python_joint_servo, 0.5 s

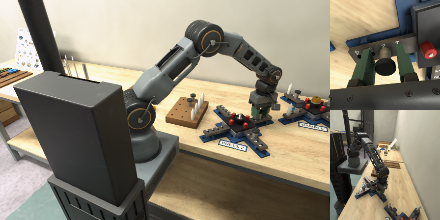R joints 43 44 83 -1 54 96, 447 -367 919, -1 0 -100, -66 75 1, 36. Torso joints 515. Base. Camera -430 -374 1465, 74 40 -54, 45 -89 -5
arm.servo_j([0.756, 0.767, 1.443, -0.010, 0.938, 1.675])
arm.gripper.move(0.036)
torso.move(0.515)
base.move(0.000, 0.000, 0.000)

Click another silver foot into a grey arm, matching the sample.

arm.servo_j([0.755, 0.717, 1.428, -0.010, 1.004, 1.674])
